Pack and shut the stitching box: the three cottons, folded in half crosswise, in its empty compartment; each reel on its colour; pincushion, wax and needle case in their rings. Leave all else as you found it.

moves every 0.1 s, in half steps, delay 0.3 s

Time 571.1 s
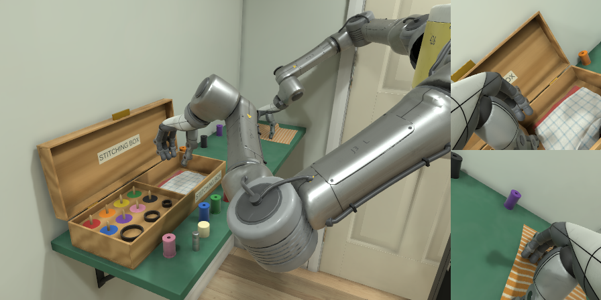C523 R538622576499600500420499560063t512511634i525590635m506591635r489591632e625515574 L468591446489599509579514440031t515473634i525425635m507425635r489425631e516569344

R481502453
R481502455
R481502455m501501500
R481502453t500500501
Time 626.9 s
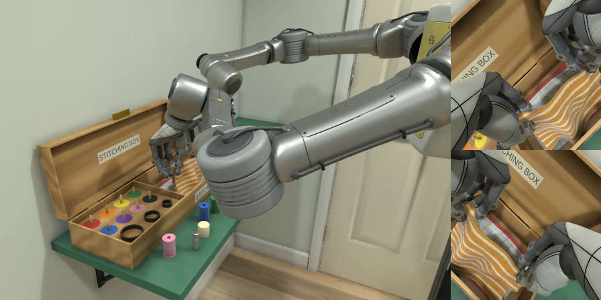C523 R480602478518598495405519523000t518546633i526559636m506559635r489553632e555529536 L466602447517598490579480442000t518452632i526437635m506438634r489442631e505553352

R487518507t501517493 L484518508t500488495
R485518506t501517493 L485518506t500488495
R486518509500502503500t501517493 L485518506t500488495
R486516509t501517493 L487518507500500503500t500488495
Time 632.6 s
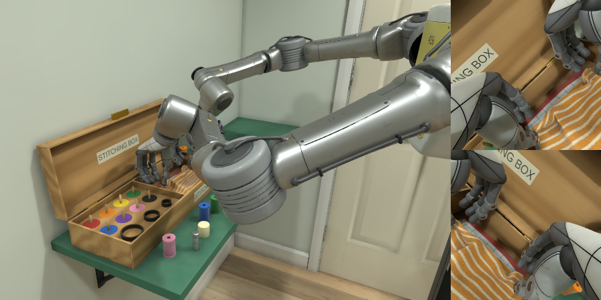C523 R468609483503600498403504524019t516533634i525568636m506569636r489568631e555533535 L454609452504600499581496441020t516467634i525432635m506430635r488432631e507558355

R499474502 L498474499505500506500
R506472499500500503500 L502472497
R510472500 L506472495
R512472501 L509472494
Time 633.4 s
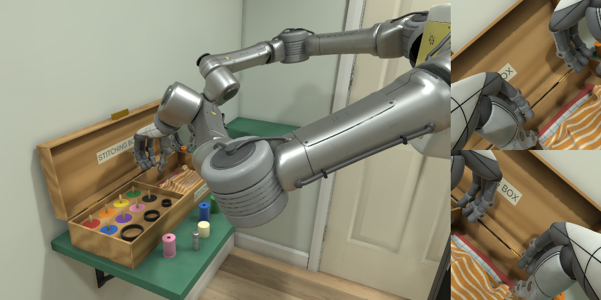C523 R468598485495600500403495524018t516533634i525568636m506568635r489568631e557527538 L453598452498600504581505441018t516467634i525432635m506432635r488432631e507555351

R508484499 L505482496
R506488499 L504486498
R503492500 L504492498
R503496500 Le496494505
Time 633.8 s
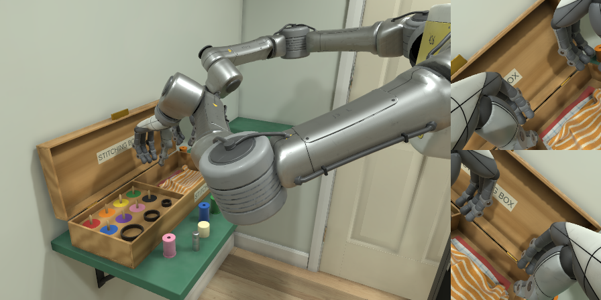C523 R469594484495600500403495524018t516533634i525568636m506568635r489568631e557524539 L454594451498600504581504441018t516467634i525432635m506432635r488432631e506553350

hold
hold
R503502500500500503500 L503502500503500502500
R504508498501498506500i500501500m500501500r500501500 L503508502504500505500t500501500m500499500r500499500
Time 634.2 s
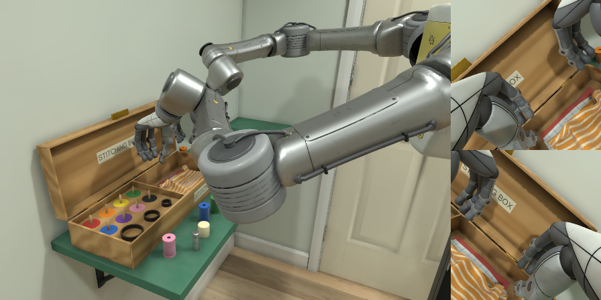C523 R469593484495600500403495524018t516533634i525568636m506568635r489568631e557523540 L454592451498600504581504441018t516467634i525432635m506432635r488432631e506552349

R502516497503498510500 L505514504505500506500
R502520497503498512500t500499500m500501500r500501500 L506520502506502509500t500501500i500499500m500499500r500499500
R504526495503496512500i500501500m500501500 L508526503509502512500
R502528494502496514500t500499500r500501500 L509530504509502512500t500501500i500498500m500499500r500499500
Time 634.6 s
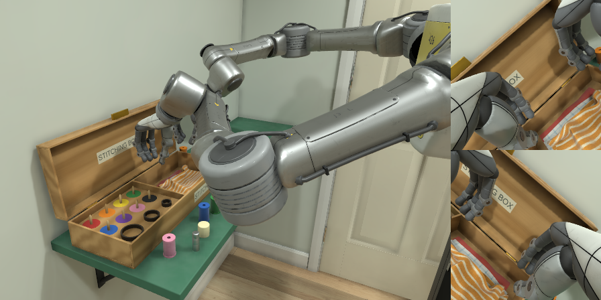C523 R469594484492600500403492523019t516533634i525568636m506568635r489569631e558525540 L454594451495600506580507441019t516467634i525432635m506432635r488431631e507555349

R502530494502496517500t500499500i500501500m500501500 L509530504510502513500r500499500
R504530495502496517500t500499500r500501500 L508532506510502513500t500501500m500498500r500498500
R502530494503496515500t500498500i500501500m500501500r500501500 L506532505510502513500t500501500
R502532494503496515500t500499500 L506532505509502512500t500501500i500499500
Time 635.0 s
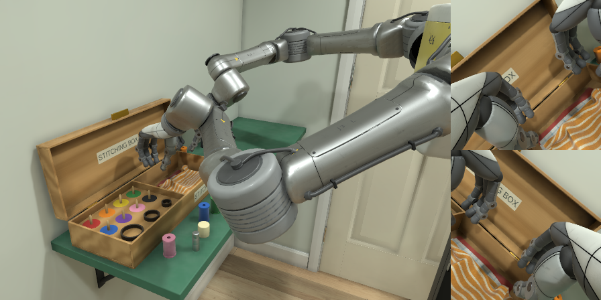C523 R469600483482598502404482521021t515532635i525569636m506569635r489570631e559530540 L455600452488599512579517441022t515468634i525430635m506431635r488430631e511563347

R504532495503496512500t500499500i500501500m500501500r500501500 L506532502507502510500
R501530498501498508500 L503530502505502506500
R500530500 L502530501e511516506
R500530500502500501500 L500530500502500501500e507512508
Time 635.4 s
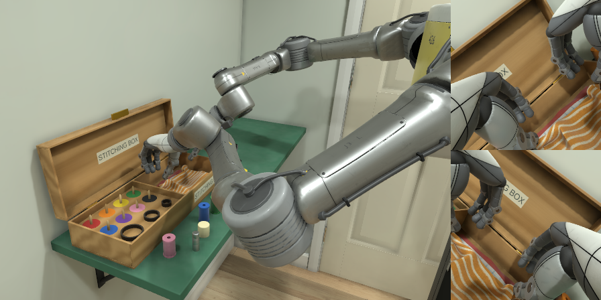C523 R469607482472596503406472517023t515531635i525570636m506570635r489571632e561537540 L455606453480596518576528441024t515469634i525429635m506429635r488428631e517571346

R502526501 L500526500
R503520500 L503520500
R502512501 L503512500
R502508501 L501508498
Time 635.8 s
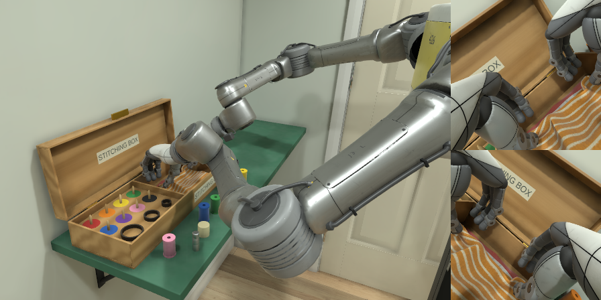C523 R468613482470595504406469516024t515530635i525571636m506571635r489572632e561541539 L455613454478595520575530441024t515470634i525429635m506429635r488428631e519574346

hold
L502500501
hold
hold
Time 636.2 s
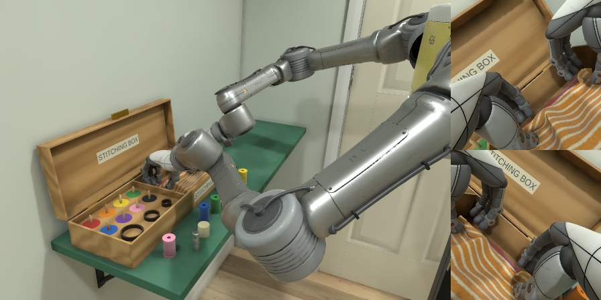C523 R468616482469595504406469516024t515530635i525571636m506571635r489572632e561543538 L455616454478595520575530441024t515470634i525429635m506429635r488428631e520575347

R503498500500500497500t500502500i500498500m500498500r500498500 L504498498498500499500t500498500i500501500m500502500r500502500
R502496501498500496500t501505499m500499500r500495500 L502498497495500496500t500497500i500501500m500501500r500504500
R502496501498500493500t500502500m500499500r500498500 L501498498496500495500t501492498i500503499m500502499r500504500
R502498501498500493500t501504500i500496500m500496500r500497500 L500498500496500495500t500497500i500502500m500503500r500502500
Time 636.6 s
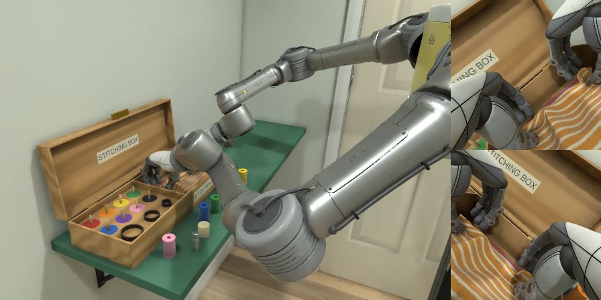C523 R468616482470595504406470516023t515531635i525571636m506571635r489571632e561542538 L455616454478595520575530441024t515469634i525429635m506429635r488429631e520575347

R500500500500500493500t501504500i500495500m500495500r500496500 L500500500495500494500t500497500i500503500m500505500r500504500
R501498498500500493500t501504500i500494500m500495500r500494500 L502500501495500494500i500504501r500505500
R501498498499500494500t501504500i500495500m500495500r500495500 L503498500496500495500t501497500m500505500r500505500
R502498501498500496500t500503499i500497499m500499499r500495500 L503496500497500498500t501497500i500504500m500505500r500505500
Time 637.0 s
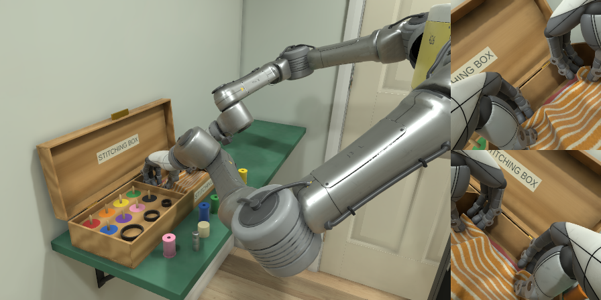C523 R468617483475597503405475517014t516536634i525566636m506566635r489566632e560541538 L455617454482597517576525440015t516464634i525432635m506433635r488433631e518573348

R502498501498500496500t501510497i499494498m500497499r500495500 L500498500497500498500t501497500i500506500m500505500r500505500
R502496501500500497500t501515495i499491497m500495498r500496500 L502498501t500497500m500505500r500505500
R501498498t501514495 Lt500497500i500506500m500505500r500506500
Rt501511496 Lt501497501i500506500m500505500r500506500
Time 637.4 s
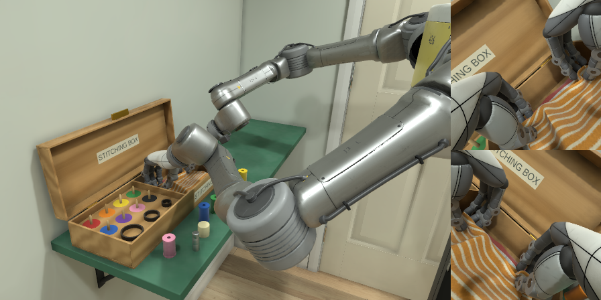C523 R468617483479598502404478517003t517542633i524560635m506563635r489560632e559539537 L455617454485598514577521439006t517460634i525437636m506439635r488440632e516571349

Rt501511496i499493497r500499500 Lt501496500i500507499m500505499r500505500
Rt501511496m500497499 Lt501494499i500508498m500506499
R503498500t501511496r500499500 Lt501493499
Rt501511496 Lt501490497i498506498m500503498
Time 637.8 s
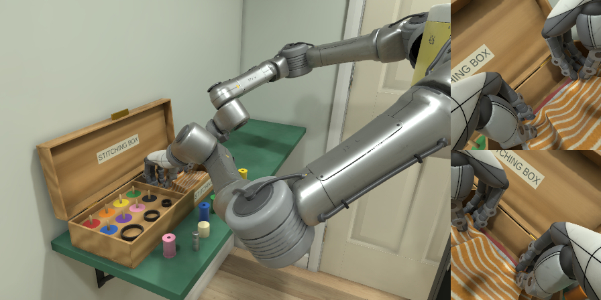C523 R468617483479598502404479517000t518545632i525559635m507560634r489557632e559539537 L455617454485598514577520439000t517459635i525443636m506444636r488447632e516571349

Rt501511496 Lt502482494i497509497m499505497
Rt501511496m499496499 Lt503477492i496512496m499508496
Rt501511496 Lt503478492
Rt501511496r500499500 Lt502478492
Rt501511495i498492497 Lt503478492
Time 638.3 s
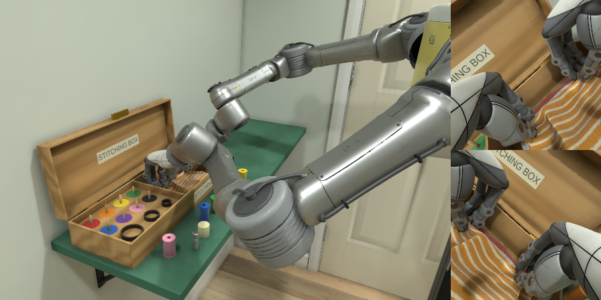C523 R468617483479598502404479517000t518545632i525559635m507560635r489556632e559539537 L455617454485598514577520439000t517458635i526445636m506445636r488449632e516571349

R503496500t501512495 L501496498t503478492
R503492500t501512496 L503492500t503478492
R504488498t501512496 L504488498498500499500t503478492
R506486499t501512496 L504486498t503478492
R507484500500500497500t501512495i498491497m500496498 L504482498t503478492
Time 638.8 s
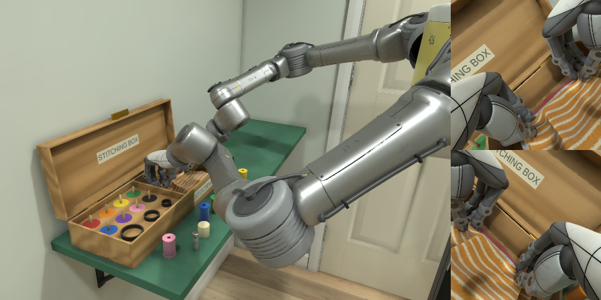C523 R468616483479598502404479517000t518545632i525559635m506559635r489555632e559539537 L455616454485598514577520439000t517458635i525445636m506446636r488449632e516571349

R507482500t501512495 L507480498498500499500t503478492
R506480499500500497500t501512495r500499500 L507478498t503478492
R507480498t501512495e500494503 L505478496500500497500t503478492
R507480498500500497500t501512495e502494504 L505480496t503478492
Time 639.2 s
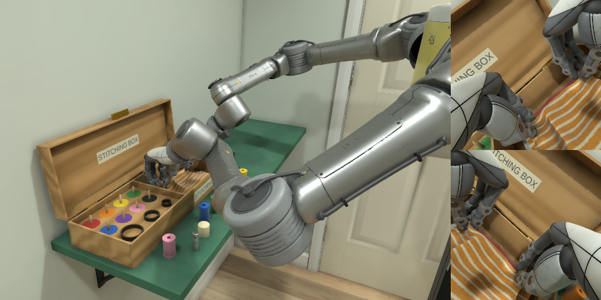C523 R469613482480598502403480517000t518545633i524559635m506559635r489555632e559537538 L456613453486598513577519439000t517458635i525445636m506446636r488449632e515569348

R507480498t501512495 L505480496498500499500t503478492
R504482498t501512495 L504482498498500499500t503478492
R506486499t501512495 L504484498t503478492
R504490501t501512495 L504488498t503478492
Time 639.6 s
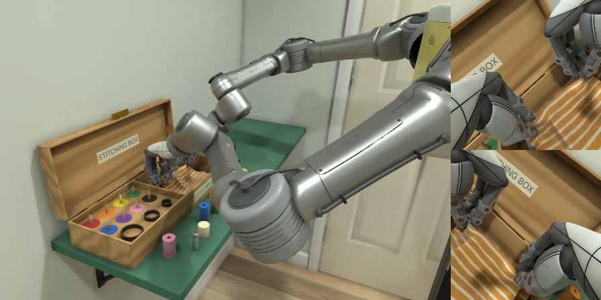C523 R470609482482598502403482517000t518545633i524559635m506559635r489554632e559535539 L457609452487598513577518439000t517458635i525445636m506446636r488449632e514567347

R503492500t501512496 L503492500t503478492
Rt501512496 L503494500t503478492
Rt501512495 Lt503478492
R503498500t501513495 Lt503478492
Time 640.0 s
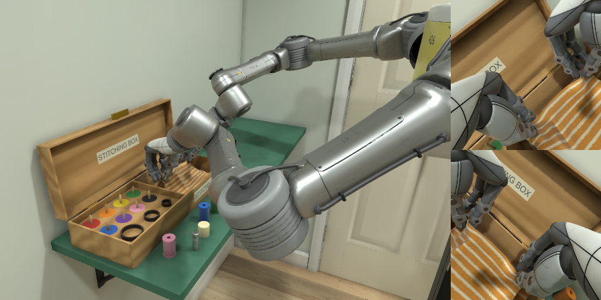C523 R470607482482598502403482517000t518545633i524559635m506559635r489554632e559533540 L457607452488598512577517439000t517458635i525445636m506446636r488449632e513566346

Rt501512495 Lt503478492
Rt501512495 Lt503478492
R504494498500500497500t501512495 L503494500498500499500t503478492
R507490498t501513495 L506490499t503478492
R508482499t501513495 L508484496498500499500t503478492
R510478497500500497500t501513495 L509480494t503478492e490482497
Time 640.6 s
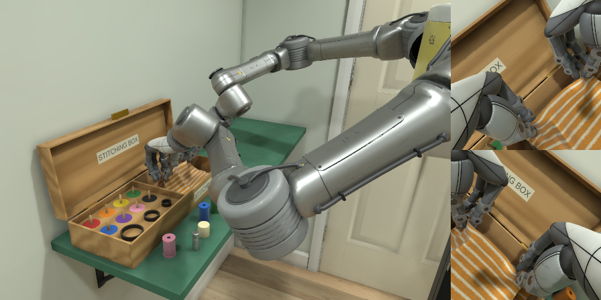C523 R471607482483598502403483517000t518545633i524559635m506559635r489554632e559533540 L457607452488599512578517439000t517458635i525445636m506446636r488449632e513565346

R511474496t501513495 L512474494497500498500t503478492e488478496
R514472495498500496500t501513495 L513470493498500496500t503478492
R515470494499500494500t501513495 L514468495498500496500t503478492
R514468495499500494500t501513495 L512470494496500495500t503478492
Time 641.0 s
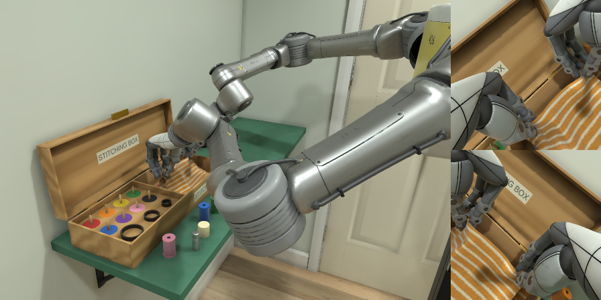C523 R472603481484599502403484517000t518545633i524559635m506559635r489554632e559530541 L459603451489599511578515439000t517458635i525445636m506446636r488449632e511562345

R514468495t501513495 L513470493t503478492
R514470495499500494500t501513495 L512468494497500498500t503478492
R514470495499500494500t501513495 L514468495495500496500t503478492
R512468497499500494500t501513495 L512468494495500496500t503478492
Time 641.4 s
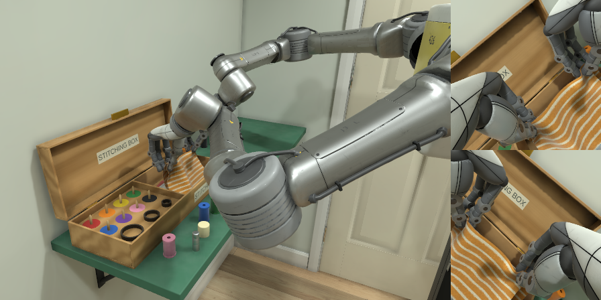C523 R475597480487599501402487517000t518545633i524559635m506559635r489554632e560526542 L461597450492599509578512439000t517458635i525445636m506446636r488449632e510558344

R512470497499500494500t501513495 L512468494496500495500t503478492
R511468496499500494500t501513495 L509468494t503478492
R511468496t501512495 L511468496498500496500t503478492
R511468496499500494500t501512495 L511470496496500495500t503478492
